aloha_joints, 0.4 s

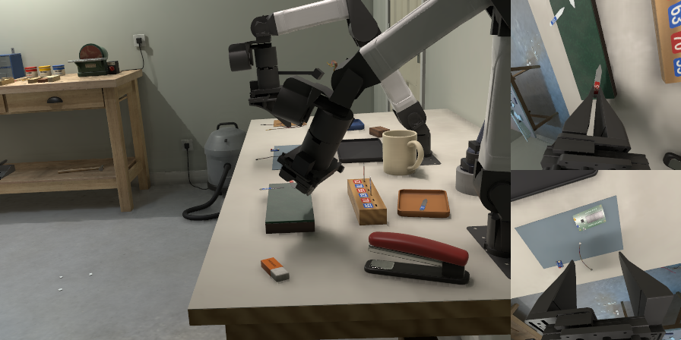R joints 0 28 72 83 89 3, 398 -296 916, -5 3 -100, 6 100 2, 75. L joints 9 -4 127 30 74 71, 368 162 873, 37 -34 -86, -75 44 -50, 8. Camera 391 1105 1184, 7 -96 -27, -100 -6 -7
[0.160, -0.065, 2.224, 0.530, 1.288, 1.235, 0.10, -0.008, 0.484, 1.251, 1.456, 1.545, 0.055, 1.00]

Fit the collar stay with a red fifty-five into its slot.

[0.638, -0.376, 2.390, 0.503, 1.807, 1.247, 0.00, -0.008, 0.484, 1.251, 1.456, 1.545, 0.055, 1.00]
